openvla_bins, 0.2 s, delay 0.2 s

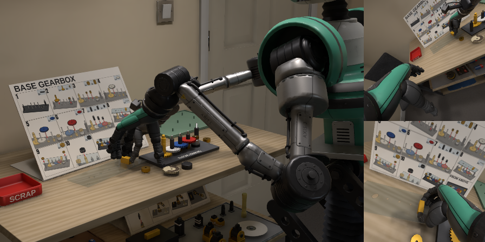R -167 111 1579, -23 97 6, -66 -20 72, 28, tips 15 26 124, 21 71 126, 4 67 124, -12 66 122, -28 67 109. L -94 84 1169, 0 96 28, 80 16 -57, 96, tips 15 12 123, 21 -106 124, 4 -106 125, -13 -107 122, -28 -104 102. Base. Camera 580, 0 -96 -28

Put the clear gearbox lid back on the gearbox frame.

136 94 124 129 130 129 34 128 128 128 128 128 128 128 128 128 128 128 128 128 128 128 128 128 128 128 128 128 255 128 128 128 128 128 128 128 128 128 128 128 128 128 128 128 128 128 128
